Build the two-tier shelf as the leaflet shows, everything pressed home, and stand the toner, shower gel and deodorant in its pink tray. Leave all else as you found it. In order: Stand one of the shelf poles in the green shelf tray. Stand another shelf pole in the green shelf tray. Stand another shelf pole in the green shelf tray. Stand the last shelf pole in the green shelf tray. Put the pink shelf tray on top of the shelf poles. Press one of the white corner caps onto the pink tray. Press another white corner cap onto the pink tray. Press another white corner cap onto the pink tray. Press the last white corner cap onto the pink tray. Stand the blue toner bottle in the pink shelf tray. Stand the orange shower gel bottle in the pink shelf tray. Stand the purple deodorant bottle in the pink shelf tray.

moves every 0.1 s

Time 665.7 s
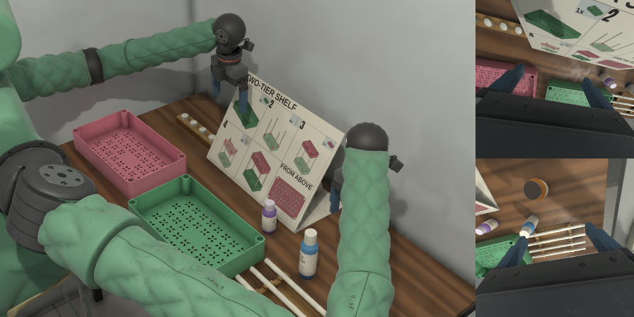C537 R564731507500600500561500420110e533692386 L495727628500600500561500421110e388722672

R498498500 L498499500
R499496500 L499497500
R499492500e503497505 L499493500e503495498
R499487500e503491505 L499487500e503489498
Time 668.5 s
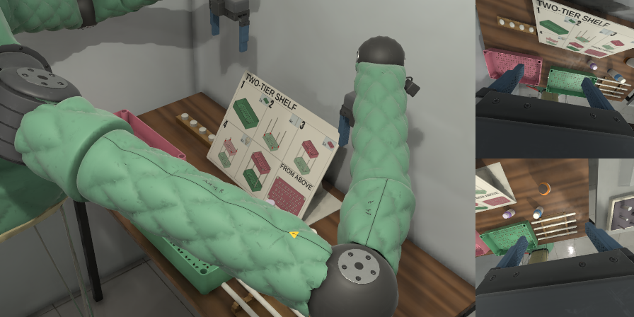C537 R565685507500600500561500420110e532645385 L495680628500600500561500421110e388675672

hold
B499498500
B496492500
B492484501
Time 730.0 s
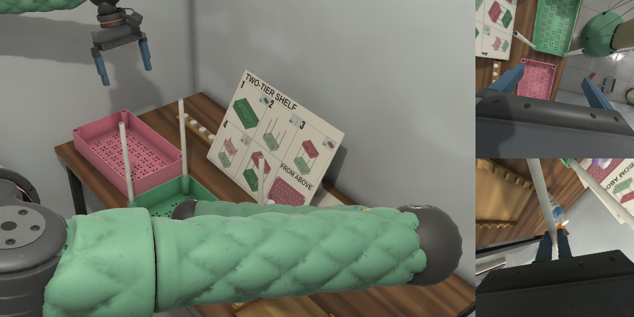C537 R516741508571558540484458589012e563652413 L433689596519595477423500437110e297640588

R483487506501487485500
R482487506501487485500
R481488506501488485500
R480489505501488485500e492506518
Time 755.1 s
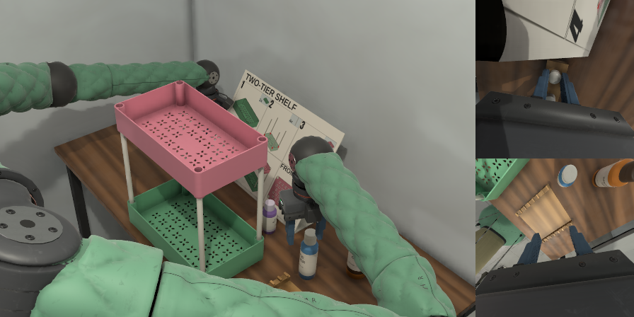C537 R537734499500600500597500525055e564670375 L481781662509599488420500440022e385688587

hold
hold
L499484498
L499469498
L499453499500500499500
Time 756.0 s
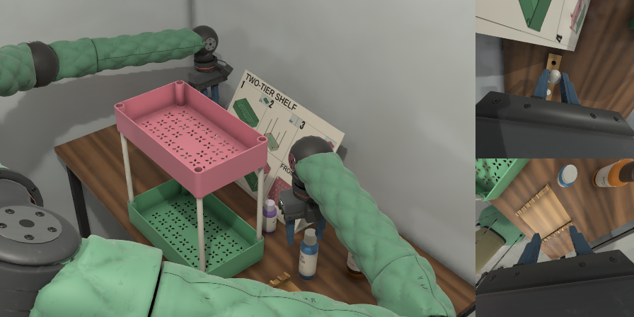C537 R537734499500600500597500525055e564670375 L481750662509599489420501440022e374678593

L500441498
L500440499
L500440498
L500441496
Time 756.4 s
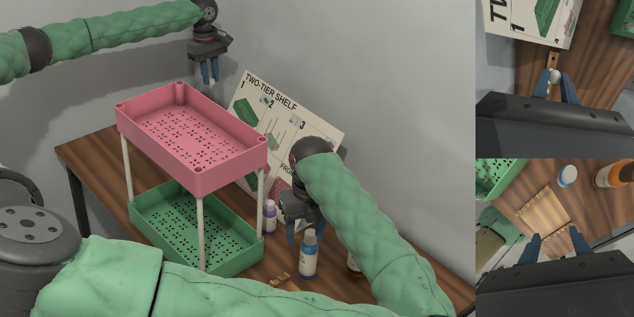C537 R537734499500600500597500525055e564670375 L481727662509599489420501440022e370670597

L500441493e507479506
L503443487e507480505
L504443482e506482504
L506449474
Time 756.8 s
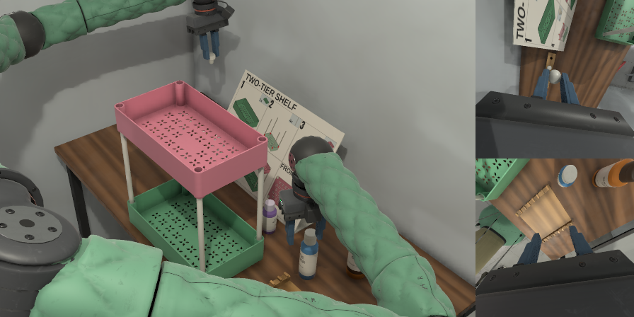C537 R537734499500600500597500525055e564670375 L482704656509599489420501440022e367661599

L508453467
L510459461
L511464456
L512471451
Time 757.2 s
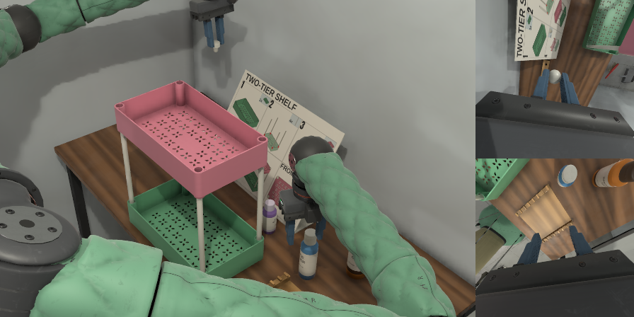C537 R537734499500600500597500525055e564670375 L487688640509599489420501440022e365658600

L513476448e512498500
L514482446
L514485445
L515490444
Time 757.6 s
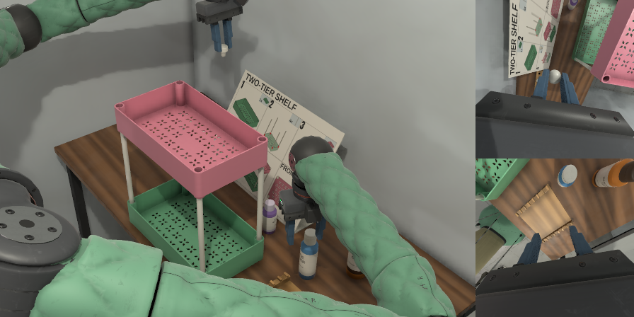C537 R537734499500600500597500525055e564670375 L492681619509599489420501440022e366658600

L515492444
L515495443
L514496443
L514498443
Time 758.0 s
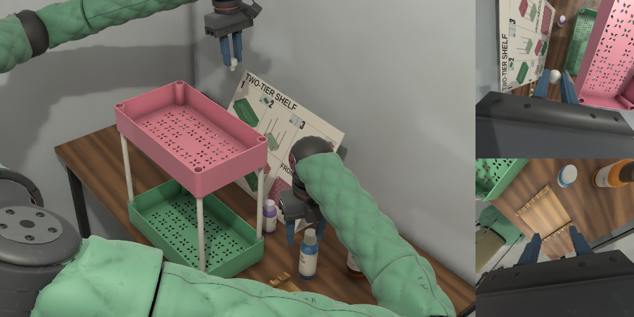C537 R537734499500600500597500525055e564670375 L498680599509599489420501440022e371661599

L514498443e525508495
L515498443e527506495
L515497443
L515499442
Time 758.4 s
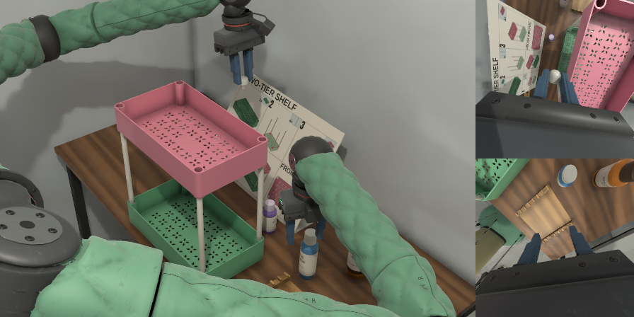C537 R537734499500600500597500525055e564670376 L505680573509599489420501440022e379663598

L514499444e529494496
L514499443e531490496
L514497444e534496493
L513501445e535508489
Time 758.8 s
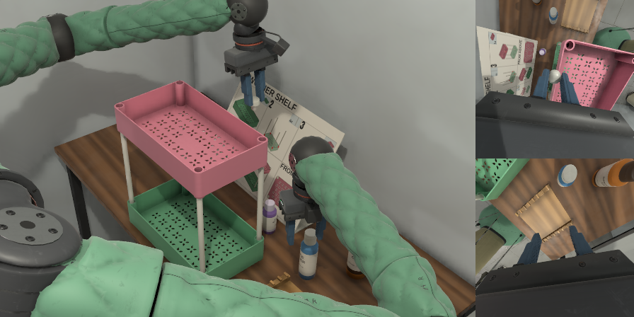C537 R537734499500600500597500525055e564670376 L511680550509599489420500440022e390661596

L512504450e533509488
L509512463
L504518481
L500514493
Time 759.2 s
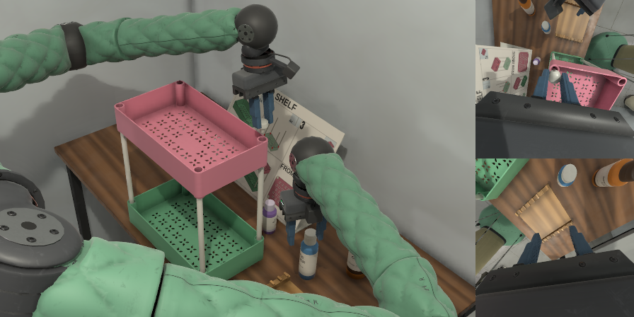C537 R537734499500600500597500525055e564670376 L514686537509599488420500440022e398665593

L498505499500500500500
hold
hold
L499498499
hold
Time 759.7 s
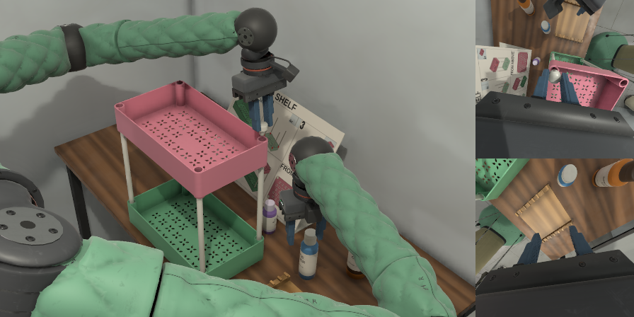C537 R537734499500600500597500525055e564670375 L514686537509599489420500440022e398666592

L499499499
L499501500
L500504500
L500504499
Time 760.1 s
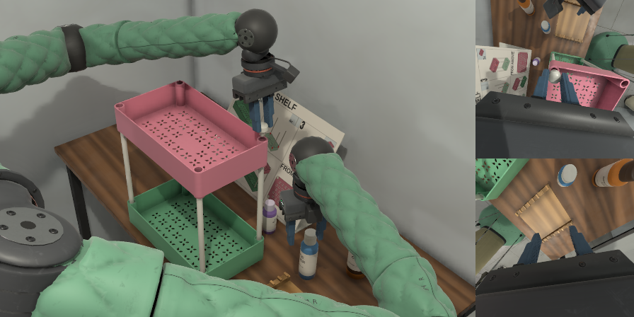C537 R537734499500600500597500525055e564670375 L514687538509599489420500440022e398666592

L499504499
L499504499
L499505499
L499505499
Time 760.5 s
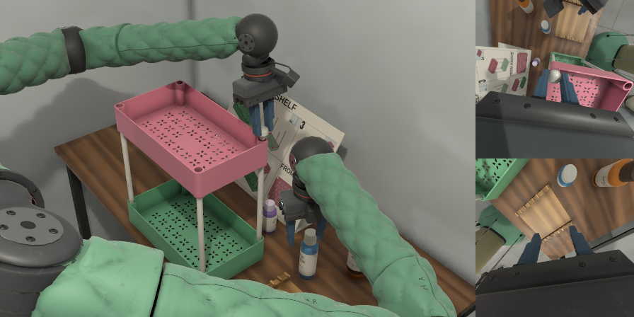C537 R537734499500600500597500525055e564670376 L515690537509599489420500440022e398668592

L499504499
L499504500
L499505500
L499505499
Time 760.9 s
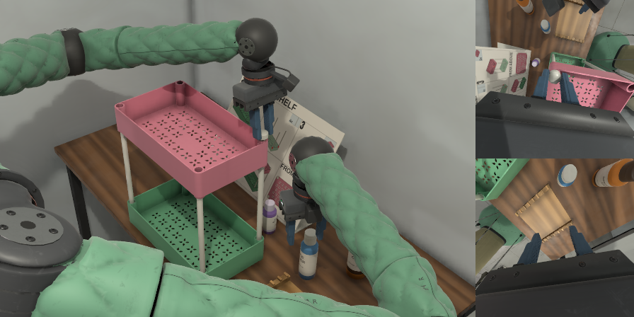C537 R537734499500600500597500525055e564670376 L515692537509599489420500440022e397669592

L499505499
L499504499
L498506500
L499508500
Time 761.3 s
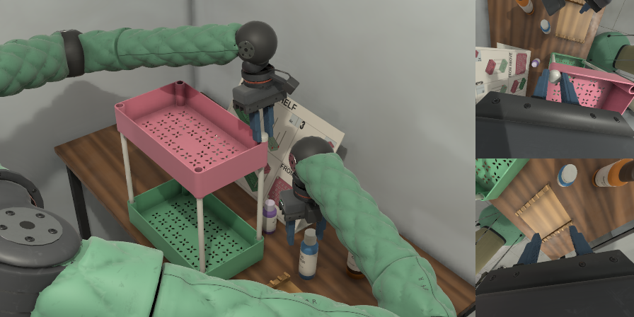C537 R537734499500600500597500525055e564670376 L515694537509599489420500440022e397669591

L499510500
L499499499
hold
hold
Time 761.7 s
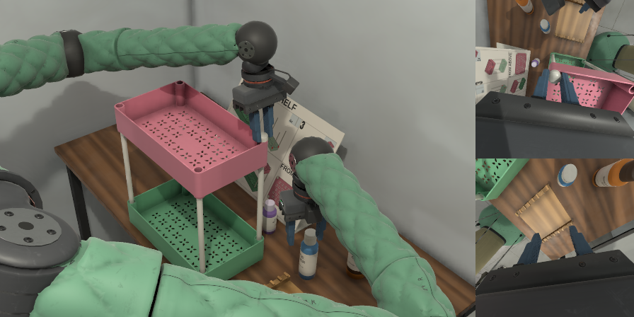C537 R537734499500600500597500525055e564670376 L515694537509599488420500440022e397670591

hold
hold
hold
hold
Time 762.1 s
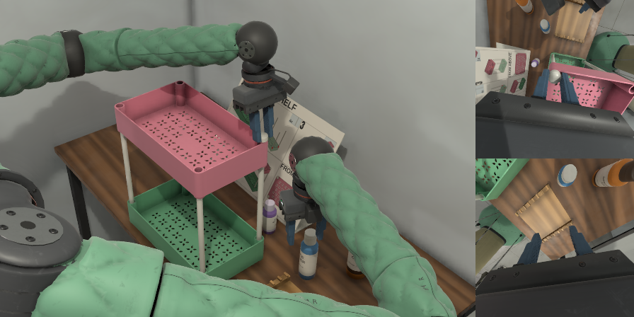C537 R537734499500600500597500525055e564670376 L515694537509599488420500440022e397670591

hold
L499499500500500500518
hold
hold
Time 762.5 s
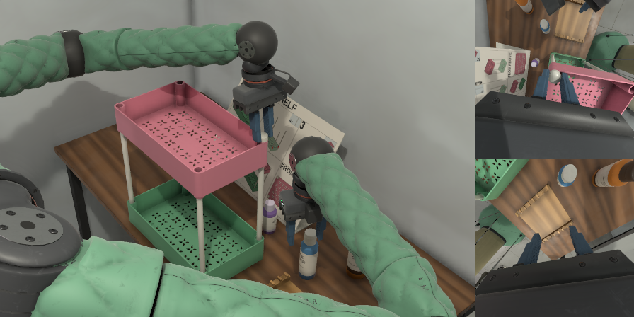C537 R537734499500600500597500525055e564670376 L515694537509599488420500440026e397670591

hold
hold
hold
L499493501500500500496
L498481505
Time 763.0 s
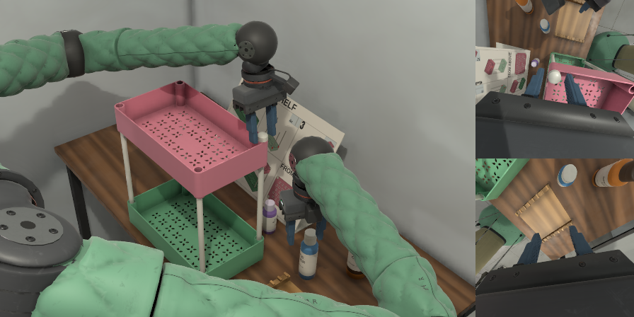C537 R537734499500600500597500525055e564670376 L514693538509599488420500440040e397669592

L494475517501500500500
L488479536
L483489550501500501500
L481495557501500501500
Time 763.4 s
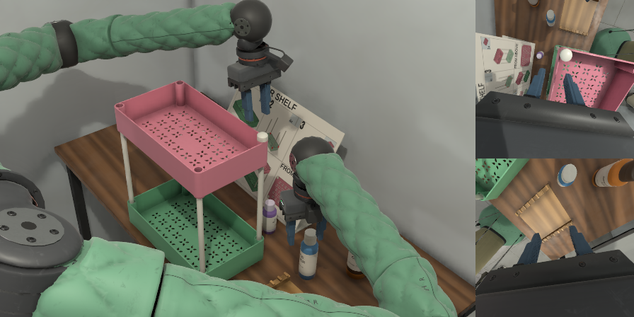C537 R537734499500600500597500525055e564670376 L511686550508599489420500440036e391664595

L481496557502500501500
L482497556502500501500
L482497555502500501500
L482497555e479489506
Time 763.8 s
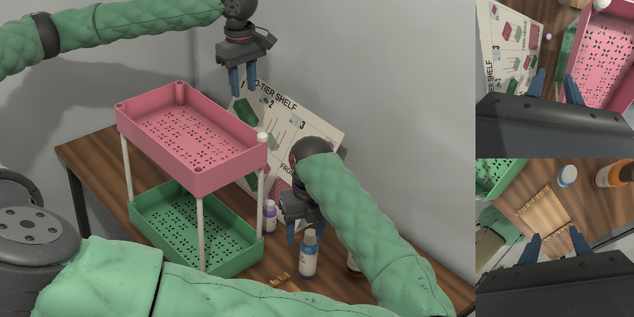C537 R537734499500600500597500525055e564670375 L503685575506599491420500440036e378661598

L482496554502500501500
L482496555
L482497555502500501500
L483497554502500501500
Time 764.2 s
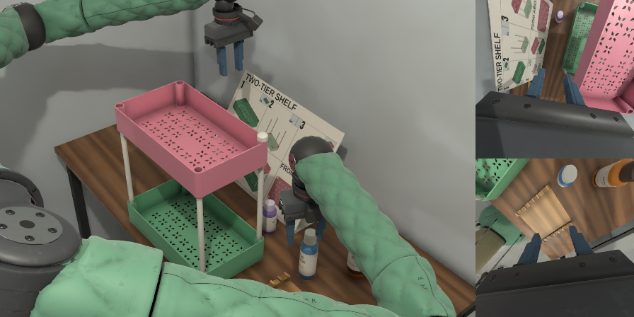C537 R537734499500600500597500525055e564670375 L496684598505600493420500440036e369656600

L483498554502500501500
L483500555502500501500
L483504554502499501500
L483508554502499501500e501495501
